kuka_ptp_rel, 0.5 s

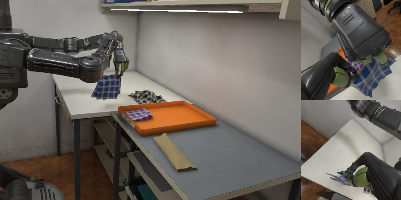R joints 82 30 -68 95 99 -75 -25, 462 -18 1004, 1 0 -100, 4 100 0, 0, tips 14 34 125, 24 47 124, 8 50 125, -10 43 56, -22 42 51. L joints 84 11 -65 57 99 -81 -47, 561 -18 1000, 0 -1 -100, 3 100 -1, 0, tips 17 -35 125, 25 -48 125, 3 -47 125, -10 -43 56, -22 -42 51. Torso joints 385. Base. Camera 90 -1361 1318, 43 85 -30, 90 -43 7

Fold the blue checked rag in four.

R: PTP_REL {A1 -0.11, A2 0.33, A3 0.12, A4 0.18, A5 0.13, A6 0.01, A7 -0.17}
L: PTP_REL {A1 0.04, A2 -0.18, A3 -0.09, A4 0.03, A5 -0.10, A6 0.06, A7 0.20}
SET_base({forward -0.5, left 117.5, turn_left -0.12})
